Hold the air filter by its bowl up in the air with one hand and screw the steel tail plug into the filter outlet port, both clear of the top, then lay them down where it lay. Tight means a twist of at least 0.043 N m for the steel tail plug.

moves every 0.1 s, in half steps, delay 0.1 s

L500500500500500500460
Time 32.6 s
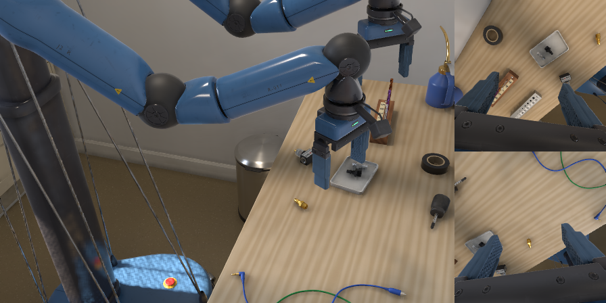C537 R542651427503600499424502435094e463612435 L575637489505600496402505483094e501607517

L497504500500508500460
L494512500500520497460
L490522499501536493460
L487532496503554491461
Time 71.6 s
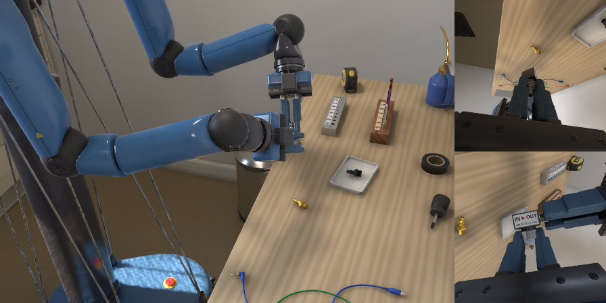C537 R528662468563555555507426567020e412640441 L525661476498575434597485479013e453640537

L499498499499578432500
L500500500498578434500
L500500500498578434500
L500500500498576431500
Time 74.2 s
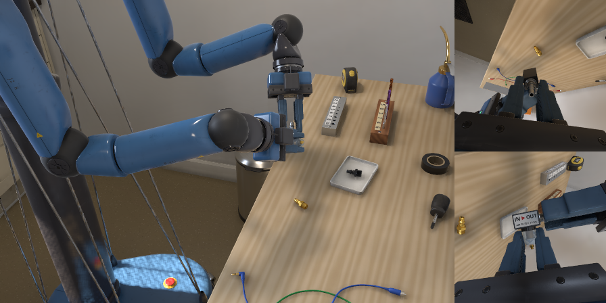C537 R528662468563555554507426567020e412640441 L525661476498575433599511509023e452640537

L500500500502424569500
L500498500502424569500
L500498500502422566500
L500500500502422566500
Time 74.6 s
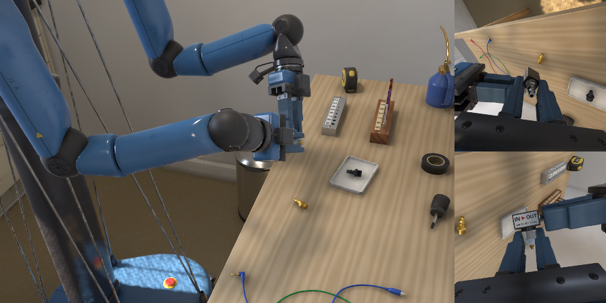C537 R528662468563555554507426567020e412640441 L525661476498575434560554559023e453640537

L499500501501424568500
L499498501501424568500
L500498500501424568500
L499500499501424568500
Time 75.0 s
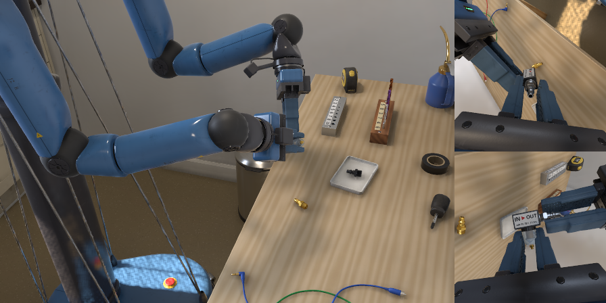C537 R528662468563555554507426567020e412640441 L525661476499575434486565575023e452640537

L500500500501424568500
L500500500501422568500
L500500500501422568500
L497500500501424568500
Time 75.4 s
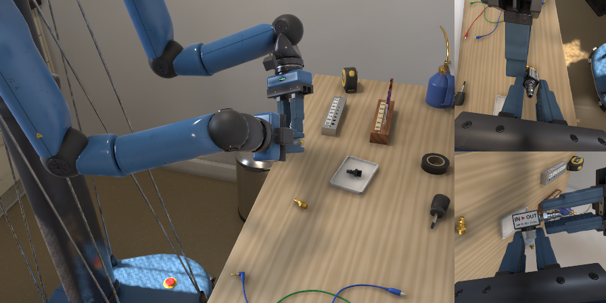C537 R528662468563555554507426567020e412640441 L525661476498575434420539546023e452640537

L500498500501424568500
L500498500502426564500
L500500500502444549500
L500500500499464533500
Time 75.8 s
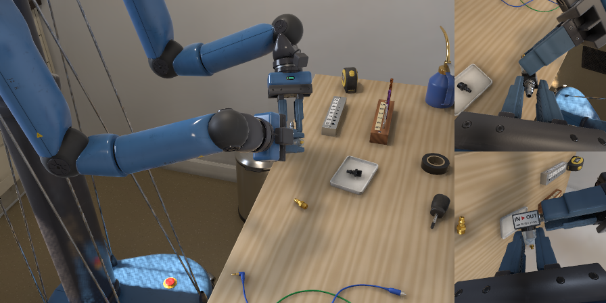C537 R528662468563555554507426567020e412640441 L525661476498575434400493494023e452640537

L500498500499482516500
L499500501501494504500
hold
L499498499500500500486
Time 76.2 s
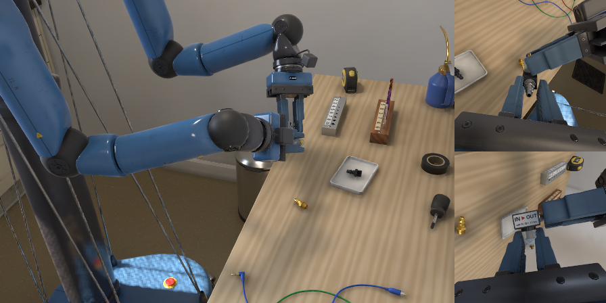C537 R528662468563555554507426567020e412640441 L525661476498575434403482482023e452640537

L499498499
hold
hold
hold
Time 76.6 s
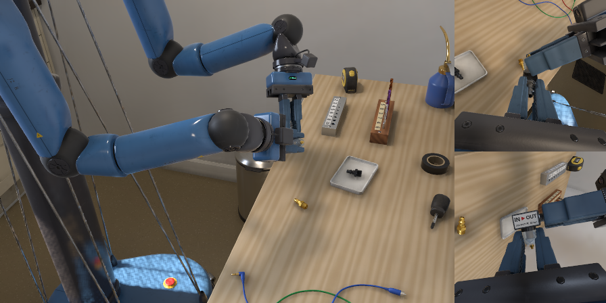C537 R528662468563555555507426567020e412640441 L525661476499575434403482482014e452640537

hold
L500500500500506494500
L500500500500532472500
L500500500499562446500
L500500500498574434500
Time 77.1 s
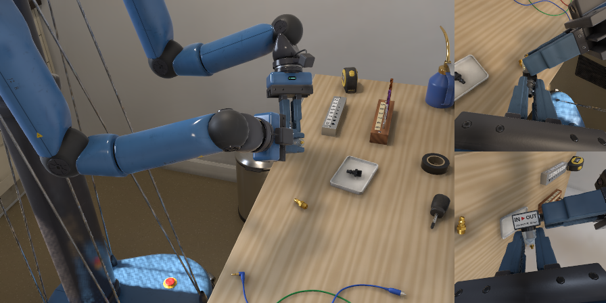C537 R528662468563555554507426567020e412640441 L525661476499575434401492493013e452640537

L500500500499576432500
L499500501499576432500
L500500500499578432500
L500500500499578432500
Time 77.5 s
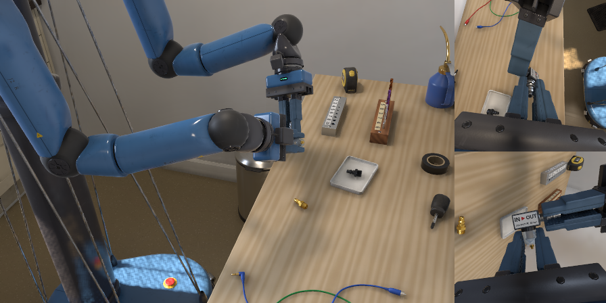C537 R528662468563555554507426567020e412640441 L525661476499575434421540546013e452640537

L500500500499576432500
L500500500499576432500
L500500500499578432500
L500500500499576432500
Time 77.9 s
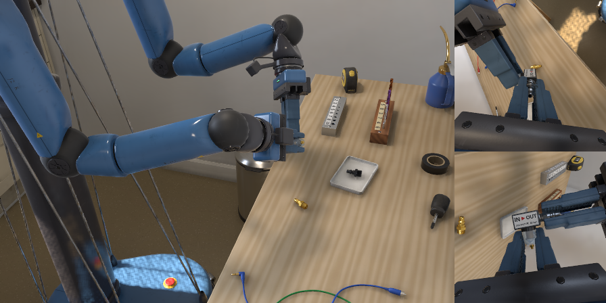C537 R528662468563555554507426567020e412640441 L525661476498575434487566574013e452640537

L500498500498576431500
L500498500498576431500
L500500500499576432500
L500500497500576431500
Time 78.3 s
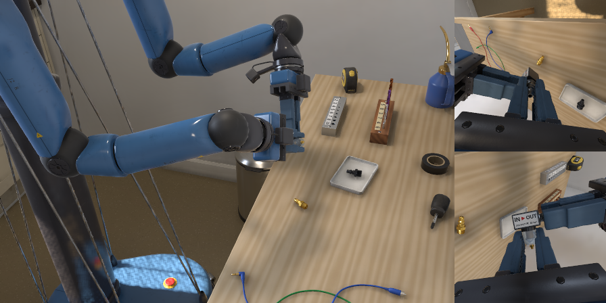C537 R528662468563555554507426567020e412640441 L525661476498575433561554559013e452640537

L500500497499578429500
L499498499498578431500
L500498500498576434500
L500498500499576432500
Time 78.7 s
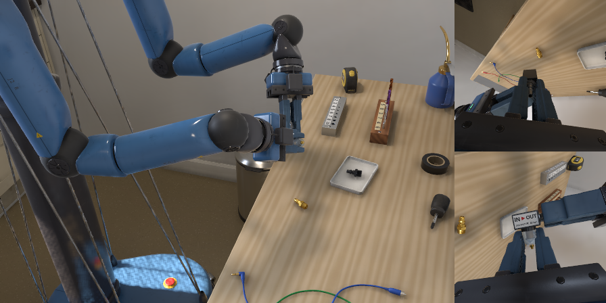C537 R528662468563555554507426567020e412640441 L525661476498575434599510509013e452640537

L499500499499574435500
L499500499498556451500
L499498499498536467500
L499498499498526476500
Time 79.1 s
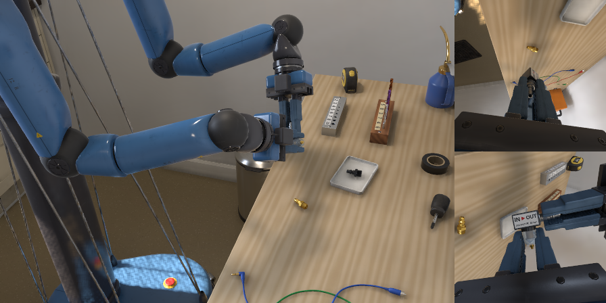C537 R528662468563555555507426567020e412640441 L525661476498575434585466459013e452640537

L499498499500526477500
L499500499500526477500
L499500499500526477500
L499500499500526477500
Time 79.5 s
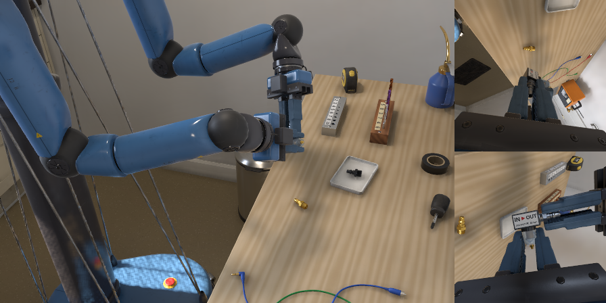C537 R528662468563555555507426567020e412640441 L525661476499575434567452444013e452640537

L499498499498524479500
L497498500498516487500
L496498499
hold
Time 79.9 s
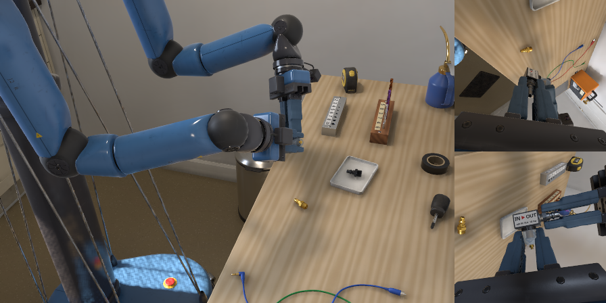C537 R528662468563555555507426567020e412640440 L525661476499575434550443435013e452640537

hold
L496498499499500501517
hold
hold
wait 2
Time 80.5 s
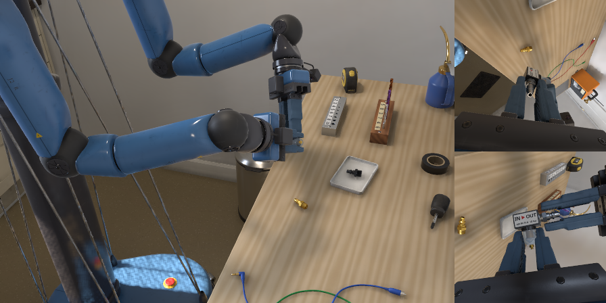C537 R528662468563555555507426567020e412640440 L525661476499575434550443435026e452640537

L500500500
hold
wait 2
L500486514500500500515
L502472530
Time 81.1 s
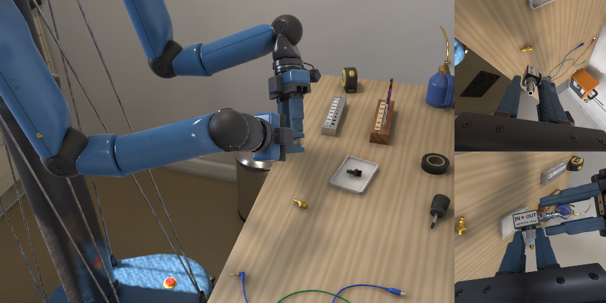C537 R528662468563555554507426567020e412640441 L525661476499575434550443435030e452640537

L506458554
R499500501497500500500 L512450573501498499500
R500502508490494499500 L523450592504492490500
R502504518479486496500 L531458603507486482500
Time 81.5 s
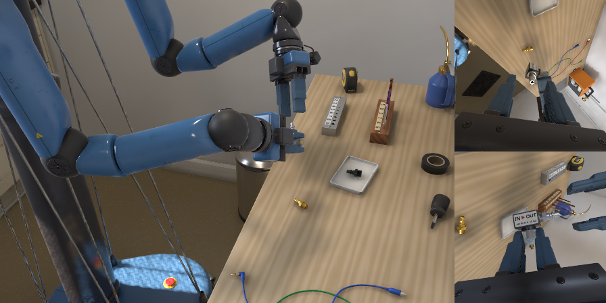C537 R528662468563556554507426567020e412640441 L526652487500575434550443435045e454639539

R502508527463476495500 L537470608508482477500
R502512533450466494500 L541478610512478473500
R503512534443458492500 L544486613515476470500
R502512533442454491500 L545492611518474473500
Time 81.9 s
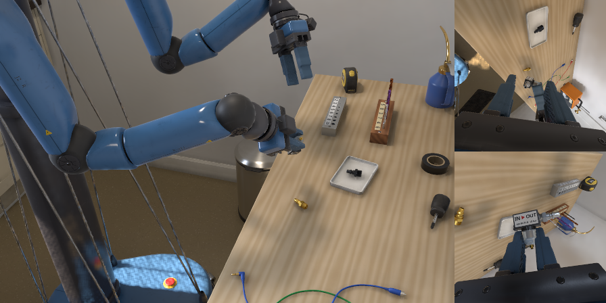C537 R529664473556567548491447584020e417639442 L534645510521577440548438438045e453640543

R500512528443452492500 L545498605518474476500
R502512527443450495500 L541500596518478479500
R503512525445448494500 L531502575514484486500
R502512524446446495500 L521502551511490491500
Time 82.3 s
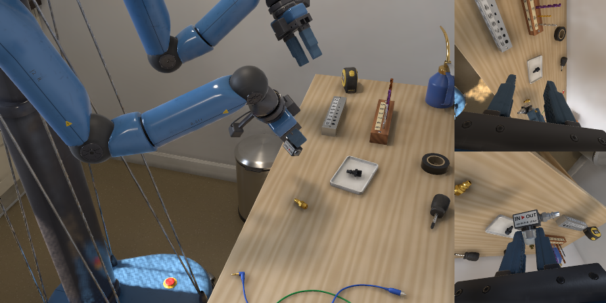C537 R529667480545583534456488589020e426636447 L544644533545578456548437439045e451640546

R502512524448446497500 L512500525
R502512524449444498500
R502512521449444498500
R503512520450442499500
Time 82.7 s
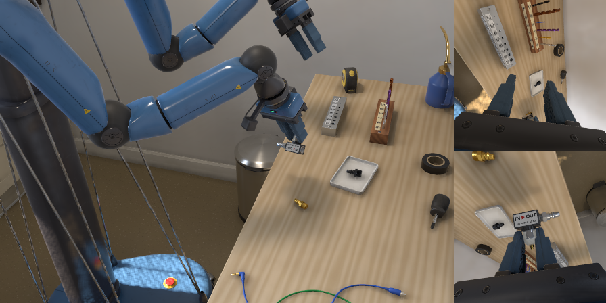C537 R530670485537592515423521561020e433633453 L547644540550578461548438438045e451640546

R503512523452442501500
R503512523452442501500
R505514521451442502500
R506516523451442502500
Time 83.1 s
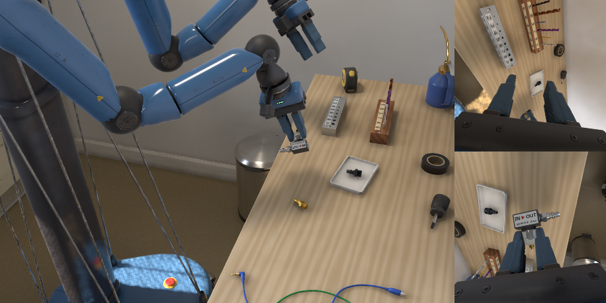C537 R531673490535594496407535511020e438629460 L547644540550578462548438438045e451640546

R506518523452442504500
R505520521453442505500
R505522521456446505500
R505528521460454503500
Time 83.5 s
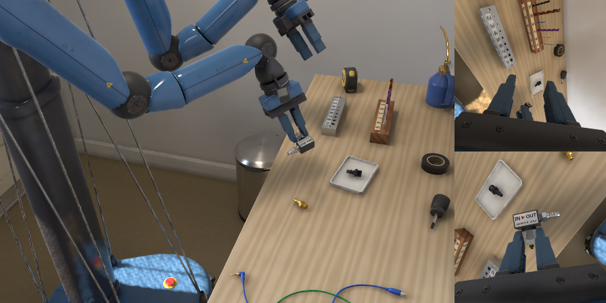C537 R532677495538590477413526457020e441625468 L547644540550578462548438438045e451640546

R506536523472468503500
R505546521483480503500
R503546517
R500542511
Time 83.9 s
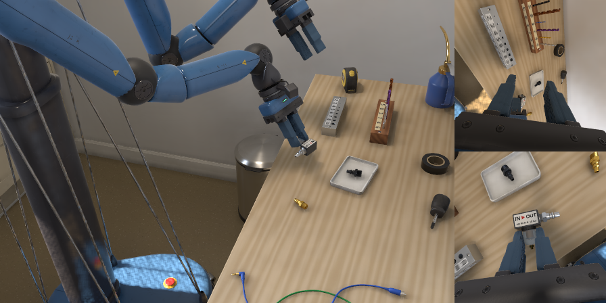C537 R533686499543584467427510432020e444621474 L547644540550578462548438438045e451640546

R500534506500500500500
R500522503
R499510501
hold
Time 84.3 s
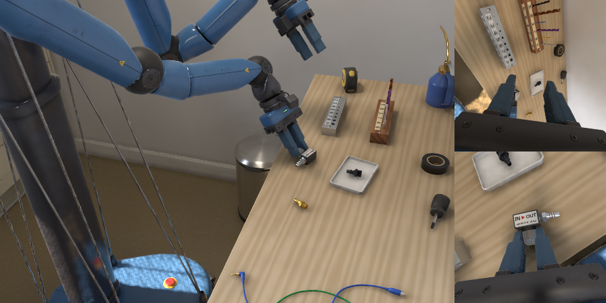C537 R534694501543584467428510431020e447617477 L547644540550578462548438438045e451640546

hold
R499502499500500500514
hold
hold
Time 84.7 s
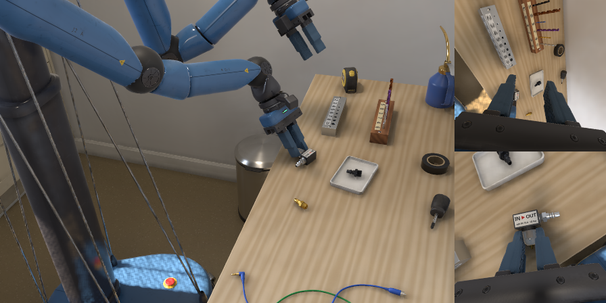C537 R534694501543584467428510431020e447617477 L547644540550578462548438438045e451640546

hold
hold
hold
R497492503500500500511
R492480506
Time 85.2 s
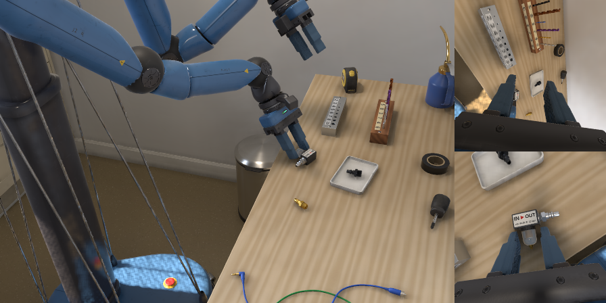C537 R534694501543584467428510431041e447617477 L547644540550578462548438438045e451640546

R486466512
R489470509
R494486503
hold
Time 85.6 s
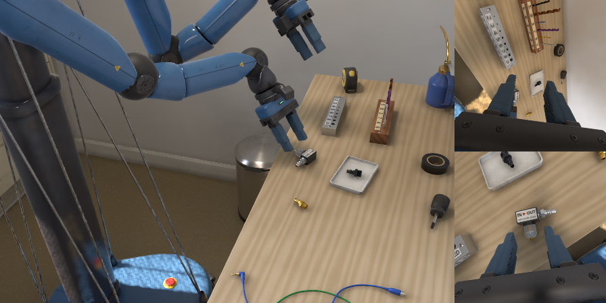C537 R531688503543584467428510431045e443620476 L547644540550578461548438438045e451640546

hold
hold
hold
R496486493
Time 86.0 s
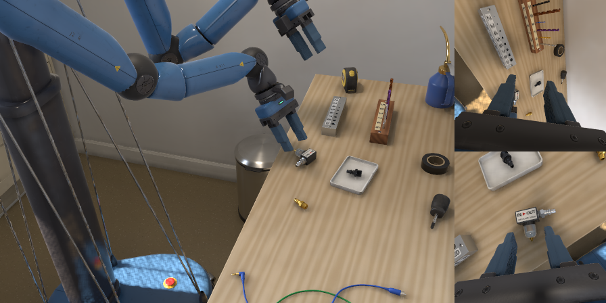C537 R531688503543584467428510431045e443620476 L547644540550578462548438438045e451640546

R488472483
R480456472
R474440464
R471432458
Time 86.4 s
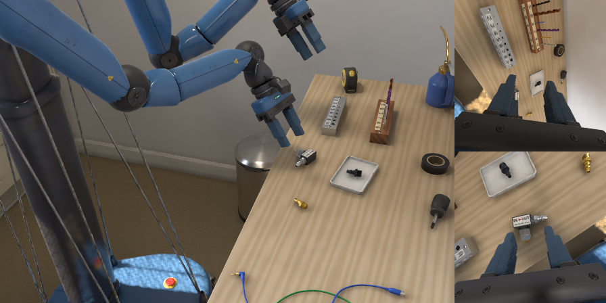C537 R528681499543584467428510431045e439625472 L547644540550578461548438438045e451640546

R473436459
R480450469
R486466480
R493484490
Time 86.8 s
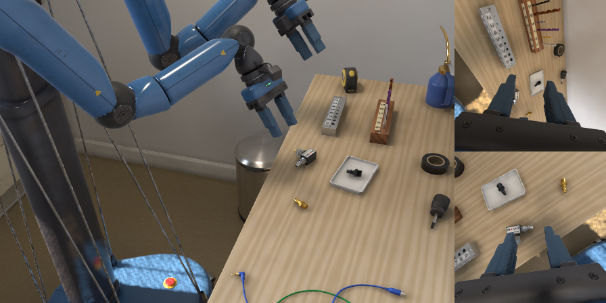C537 R523668491543584468428510431045e432630466 L547644540550578461548438438045e451640546

hold
R501498499
hold
hold
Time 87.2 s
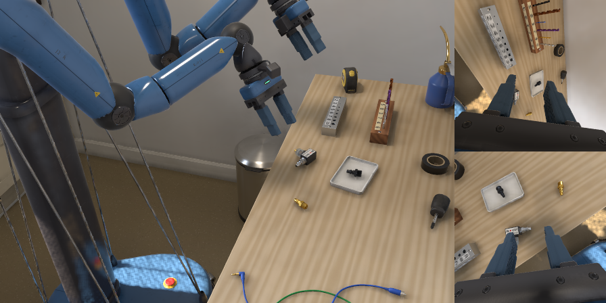C537 R523667490543584467428510431045e432631466 L547644540550578462548438438045e451640546

hold
hold
hold
hold
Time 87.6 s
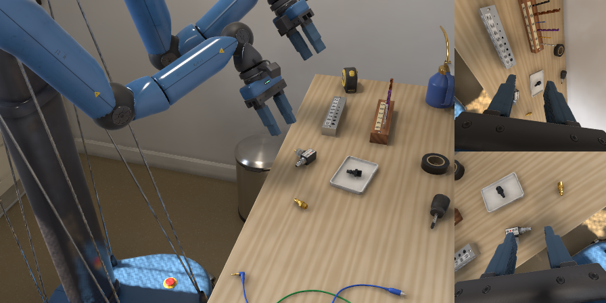C537 R522667490543584467428510431045e432631466 L547644540550578462548438438045e451640546

hold
hold
hold
hold
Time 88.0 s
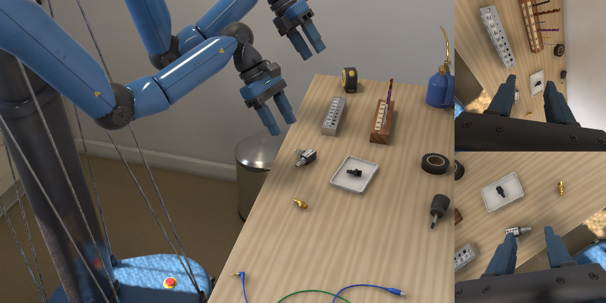C537 R523667490543584467428510431045e432631466 L547644540550578462548438438045e451640546

done
